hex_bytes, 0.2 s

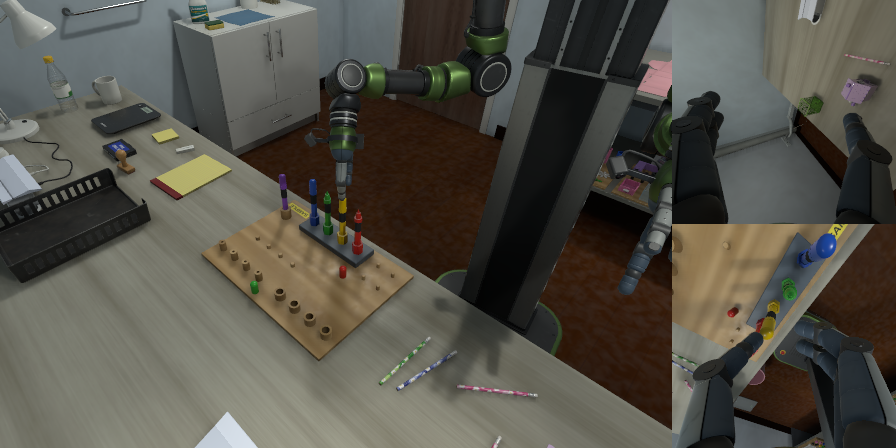R 12 582 827, 0 100 0, 9 0 100, 35, tips 0 -32 149, 12 20 146, -12 20 146. L 365 369 351, -52 51 -69, 31 86 41, 126, tips 0 75 145, 12 -74 147, -12 -74 147. Base. Camera 775, 0 65 76, 100 1 0

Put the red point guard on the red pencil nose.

7FA8037FC800800800C9780086B7D68008008008008008007FC8017F9800800800000800800800800800800800800800800800800
